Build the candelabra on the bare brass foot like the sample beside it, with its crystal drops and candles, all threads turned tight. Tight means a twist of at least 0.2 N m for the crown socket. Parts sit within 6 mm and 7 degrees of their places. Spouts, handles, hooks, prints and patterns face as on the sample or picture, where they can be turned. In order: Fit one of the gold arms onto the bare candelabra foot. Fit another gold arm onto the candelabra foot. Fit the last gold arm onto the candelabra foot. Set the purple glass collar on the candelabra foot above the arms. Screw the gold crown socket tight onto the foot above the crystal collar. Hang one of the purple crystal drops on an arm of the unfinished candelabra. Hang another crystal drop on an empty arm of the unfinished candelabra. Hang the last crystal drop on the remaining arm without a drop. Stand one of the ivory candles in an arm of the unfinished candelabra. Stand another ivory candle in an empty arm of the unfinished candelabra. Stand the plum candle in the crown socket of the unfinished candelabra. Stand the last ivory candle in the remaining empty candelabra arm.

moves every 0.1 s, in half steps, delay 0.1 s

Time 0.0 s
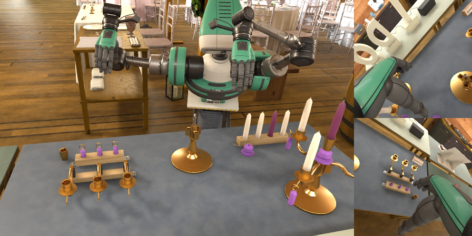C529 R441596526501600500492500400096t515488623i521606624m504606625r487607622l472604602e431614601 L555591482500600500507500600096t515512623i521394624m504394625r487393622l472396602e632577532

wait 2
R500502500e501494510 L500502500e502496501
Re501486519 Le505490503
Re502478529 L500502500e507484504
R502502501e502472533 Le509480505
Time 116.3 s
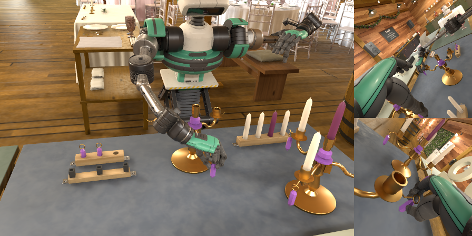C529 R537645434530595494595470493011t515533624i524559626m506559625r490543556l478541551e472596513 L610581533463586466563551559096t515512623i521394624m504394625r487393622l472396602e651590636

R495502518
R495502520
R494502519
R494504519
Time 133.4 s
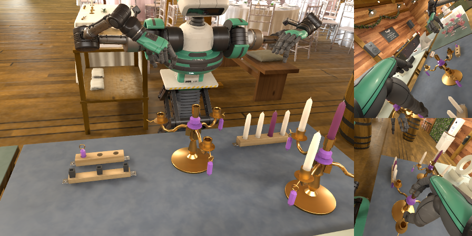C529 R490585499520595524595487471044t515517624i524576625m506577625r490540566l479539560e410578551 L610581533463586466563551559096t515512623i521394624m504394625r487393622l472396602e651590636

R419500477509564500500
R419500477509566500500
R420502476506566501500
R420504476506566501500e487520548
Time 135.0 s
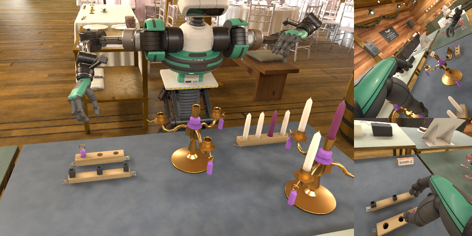C529 R425632479536590475446498416044t515517624i524576625m506577625r490540566l479539560e402591595 L610582533463586466563550559096t515512623i521394624m504394625r487393622l472396602e651590636

R461580487499536497500
R479562493500520500500e497508480
R492540498500508500500
hold
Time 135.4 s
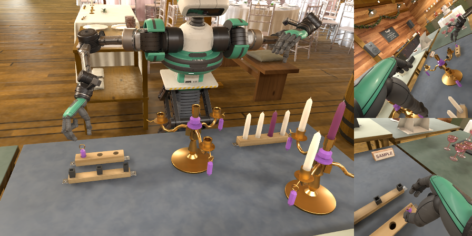C529 R417649476531589466427499432044t515517624i524576625m506577625r490540566l479539560e402591592 L610581533463586466563550559096t515512623i521394624m504394625r487393622l472396602e651590636

hold
hold
R500500500
R498508499t500505500i500495500m500495500
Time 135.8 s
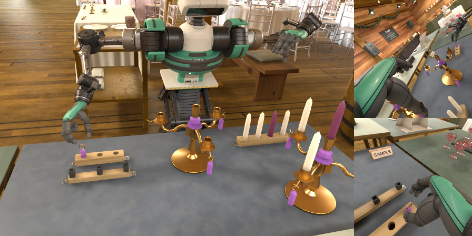C529 R416651476530589465426499433044t515517624i524576625m506577625r490540566l479539560e402591591 L610581533463586466563550559096t515512623i521394624m504394625r487393622l472396602e651590636

R495522497
R495534497t500505500i500495500m500495500
R497544498t500504500i500495500m500495500
R496546500t500504500i500495500m500495500
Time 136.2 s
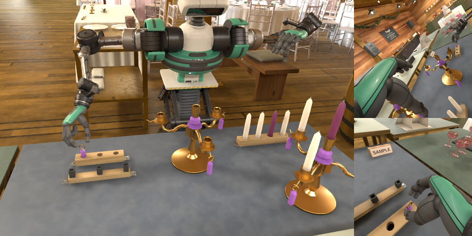C529 R416656475530589465426499432035t515522624i524572625m506572625r490540566l479539560e401591590 L610581533463586466563551559096t515512623i521394624m504394625r487393622l472396602e651590636

R497540501t500504500i500495500m500495500
R500526500t500505500i500495500m500495500
R500512500t500505500i500495500m500495500
Rt500505500i500495500m500495500
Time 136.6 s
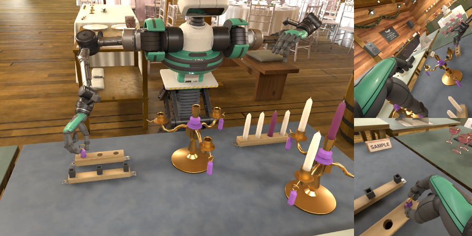C529 R415664475530589465426499432022t515528625i524565625m506565625r490540566l479539560e401591587 L610581533463586466563550559096t515512623i521394624m504394625r487393622l472396602e651590636

Rt500505500i500495500m500495500
Rt500505500i500495500m500495500
Rt500505500i500495500m500495500
Rt500500499i500500499m500495500
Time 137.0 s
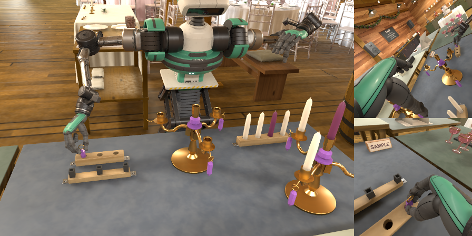C529 R415664475530589465426499433012t515532625i524560626m506559625r490540566l479539560e401591586 L610581533463586466563551559096t515512623i521394624m504394625r487393622l472396602e651590636

Rt500502499i499498499m500499500
Rt501509498i499495499m500498499l500500499
Rt501514496i499493498m500496497r500500497l500500497
Rl501500497
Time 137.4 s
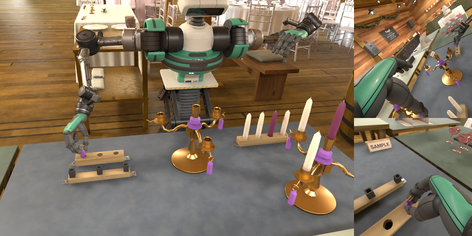C529 R415664475530589465426499433010t515533625i524559626m507558626r490540566l479539559e401591586 L610581533463586466563550559096t515512623i521394624m504394625r487393622l472396602e651590636

R500488500m499494497r500500497
R500470500498498499500t502511497i498493498r500500497l501501497
R502452501e502502522
R501440503500498500500t503511497r500500497l500500498e499504522
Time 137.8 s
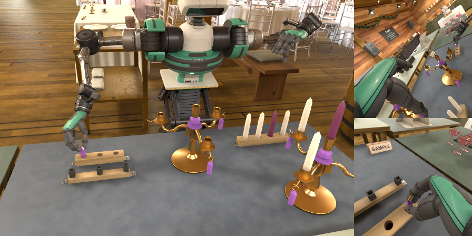C529 R415660475531589465427499432009t514534624i524559626m506558626r490540561l479539555e401591588 L610581533463586466563550559096t515512623i521394624m504394625r487393622l472396602e651590636

R518436508500488500500t503513496i499492497m500493496r500500497l500500498
R548442517500472500500t503515496m500492496l500500498
R577456530502456501500r500501498l500501498
R599470537502444501500r499501498e501488526
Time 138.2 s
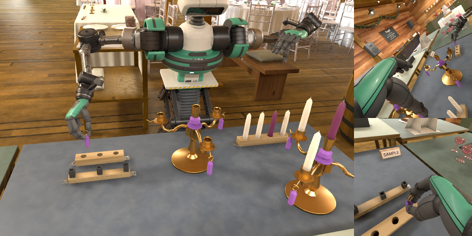C529 R422648478535589470437499423009t514534624i524558625m507558625r491540558l479540553e402590593 L610581533463586466563550559096t515512623i521394624m504394625r487393622l472396602e651589636

R610482541500436500500t503515495i498492497l500501499e502490513
R614486543500434500500e501490503
R614484541500434500500r500501499l500501499e498488492
R614486541500434500500e498494476
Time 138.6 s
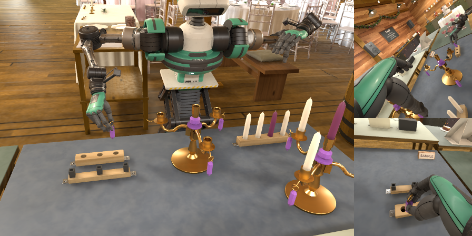C529 R445644487543589489477499403009t514534624i524558625m507558626r490541557l478541552e402588596 L610581533463586466563550559096t515512623i521394624m504394625r487393622l472396602e651590636

R608488540500436500500e497502469
R597492536500444500500r500502499e497506464
R572504527501458498500
R539522513503478499500
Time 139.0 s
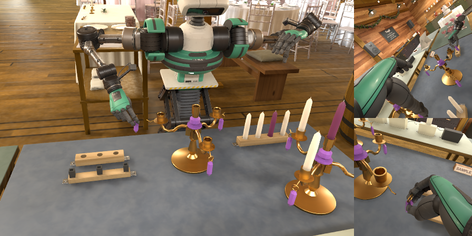C529 R467642496543590508520499402009t514534624i524558625m507558626r490543556l478541551e401588591 L610582533463586466563550559096t515512623i521394624m504394625r487393622l472396602e651590636

R511528504
R502516501
R500504500498500499500
hold
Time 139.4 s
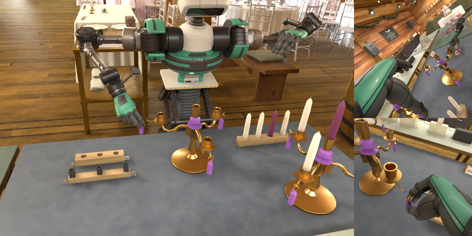C529 R470646497543590511525500403009t514534624i524558625m507558626r490543556l478542551e401587587 L610581533463586466563550559096t515512623i521394624m504394625r487393622l472396602e651590636

Rt504514495
R499498502498504499500
R501498503497508496500
R503496504493514492500
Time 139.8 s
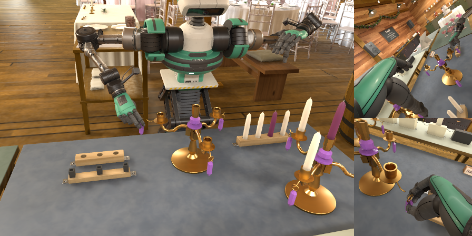C529 R470646497544589509524498403009t515534624i524558625m507558626r490543556l478542551e401587587 L610581533463586466563550559096t515512623i521394624m504394625r487393622l472396602e651590636

R504496505490520490500
R504494505489520491500
R505494503491516492500
R504496500494510494500
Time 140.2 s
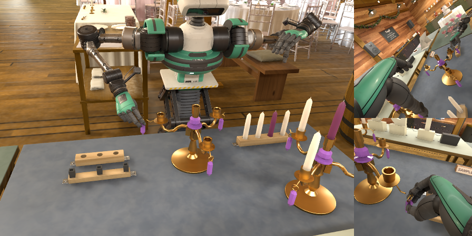C529 R471645497550587497511490401009t515534624i524558625m507558625r490543556l478542551e402587593 L610581533463586466563551559096t515512623i521394624m504394625r487393622l472396602e651590636

R504500500
R504500500
R505500498
R508500498
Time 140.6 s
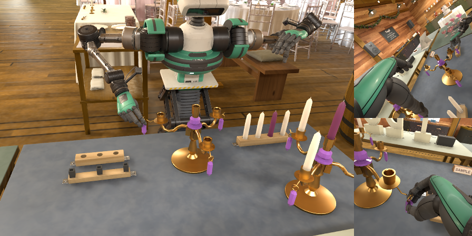C529 R472645497551586494508488401009t515534624i524558625m507558625r490543556l478542551e402587594 L610581533463586466563550559096t515512623i521394624m504394625r487393622l472396602e651590636

R514502496
R518502496
R519502495
R519502495
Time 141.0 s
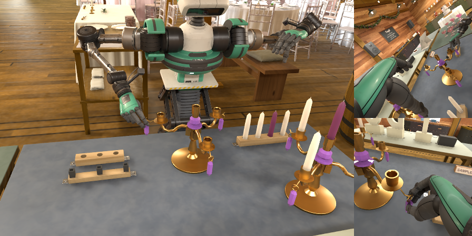C529 R475646496551586494508488401009t515534624i524558625m507558625r490543556l478542551e401588591 L610581533463586466563550559096t515512623i521394624m504394625r487393622l472396602e651590636

R518504496
R514508499
R510512499
R504510497
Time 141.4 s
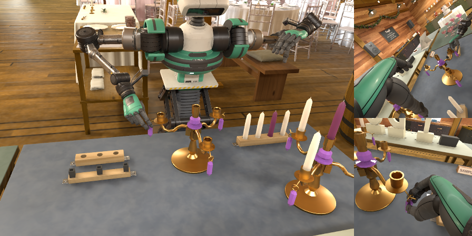C529 R479647495551586494508488401009t515534624i524558625m507558625r490543556l478542551e401588588 L610581533463586466563550559096t515512623i521394624m504394625r487393622l472396602e651590636

hold
hold
hold
Rt501507499i499495499m499495498
Rt500501500i500499500m500499500
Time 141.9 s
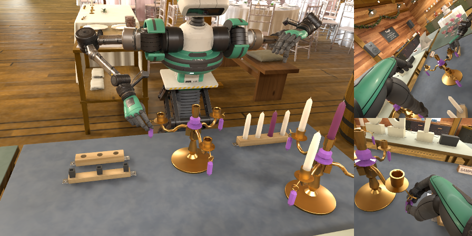C529 R479648495551586494508488401009t515534624i524558625m507558625r490543556l478542551e401589587 L610581533463586466563551559096t515512623i521394624m504394625r487393622l472396602e651590636

Rt500499500i500501500m500501500
Rt500499500i500502500m500502500
Rt500498500i500502500m500503500
Rt500497500i500503500m500504500
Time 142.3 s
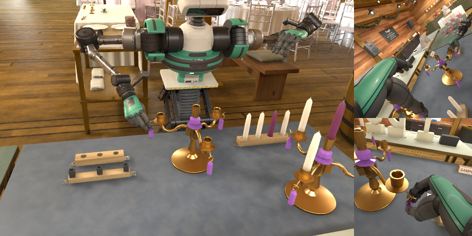C529 R479648495551586494508488401013t515532625i524560626m506559626r490543556l478542551e401589587 L610581533463586466563550559096t515512623i521394624m504394625r487393622l472396602e651590636

Rt500492500i500509500m500510500r500498504l500500502
Rt500487500i500513500m500514500l500499503
Rt500488500i499513500m500513500r500498507l501498506
Rr500500504
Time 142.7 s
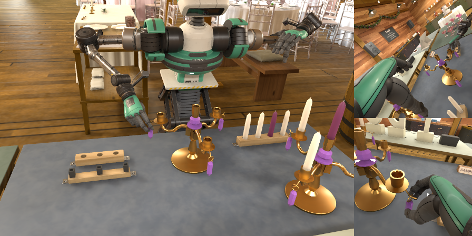C529 R479648495551586494508488401034t515522625i524571626m506571626r490541559l478541553e401589587 L610581533463586466563550559096t515512623i521394624m504394625r487393622l472396602e651590636

Rr500500504l500500503
Rl500500502
Rr500500502l500500502
hold
Rr500499501
Rr500499501
R490496497
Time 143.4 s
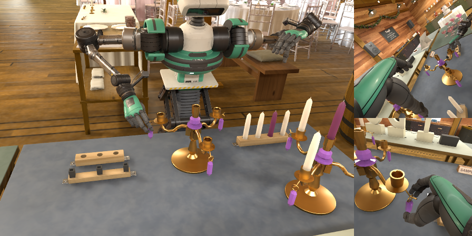C529 R479648495551586494508488401045t515517625i523576626m506576626r490541565l478540559e401589587 L610581533463586466563550559096t515512623i521394624m504394625r487393622l472396602e651590636

R475488488
R462474481e500498516
R457458478l500499501
R472440480
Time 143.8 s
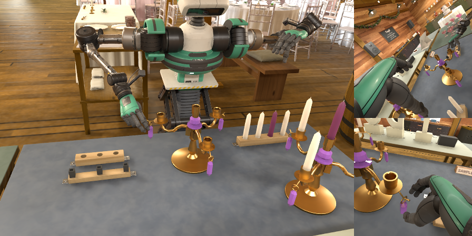C529 R474646493551586494508488401045t515517625i523577626m506576626r490540566l478540559e401588588 L610581533463586466563551559096t515512623i521394624m504394625r487393622l472396602e651590636

R504424481501496503500
R540412481501492507500
R570404477501490510500
R587402475500488512500
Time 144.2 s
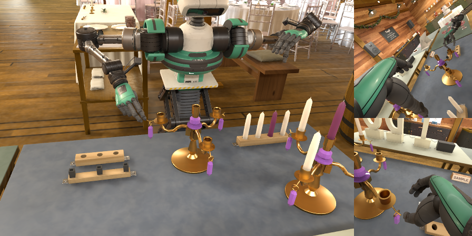C529 R474630489550587495511489401045t515517625i523577626m506576626r490540566l478539560e401587586 L610581533463586466563551559096t515512623i521394624m504394625r487393622l472396602e651590636

R592402476500488512500
R596408480500488512500
R605418488499486513500
R617438499497484514500e554460379
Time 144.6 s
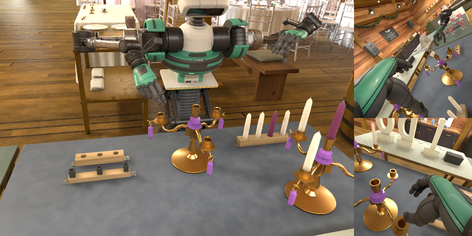C529 R493610484542591500520491402045t515517625i523577626m506577626r490540566l478539560e404584563 L610581533463586466563550559096t515512623i521394624m504394625r487393622l472396602e651590636

R628464512496482516500e565454388
R632482521496480516500e583454393
R633496529497480517500e592460400
R635498530497480517500e604458409
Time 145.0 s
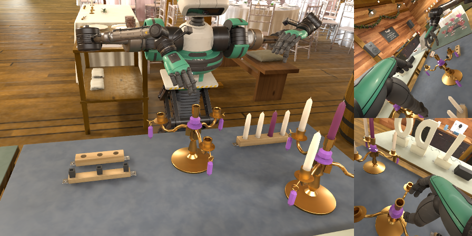C529 R520601486531595503534492406045t515517625i523577626m506577626r490540566l478539560e418575539 L610582533463586466563550559096t515512623i521394624m504394625r487393622l472396602e651590636

R635500530495480518500
R632506535495480518500
R628520542496482516500e624474446
R620540549495482513500e620482462
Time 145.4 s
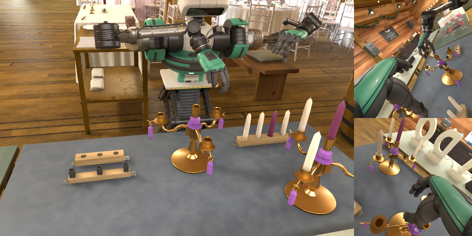C529 R548601492518598505548496412045t515517625i523577626m506577626r490540566l478539560e443567521 L610581533463586466563550559096t515512623i521394624m504394625r487393622l472396602e651590636

R604562556495484513500e607492473
R591576562494484510500
R583586565495486509500
R575584563495488509500
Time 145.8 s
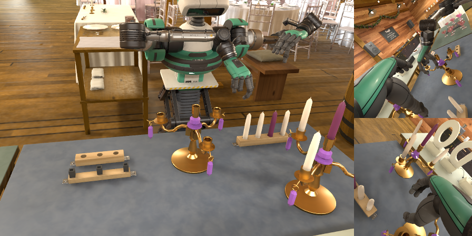C529 R571613504507600503558498419045t515517625i523577626m506577626r490540566l478539560e467565515 L610582533463586466563550559096t515512623i521394624m504394625r487393622l472396602e651590636

R565576555496490507500
R549564543497492505500e565518502
R526552524498494503500e536514502
R509534509
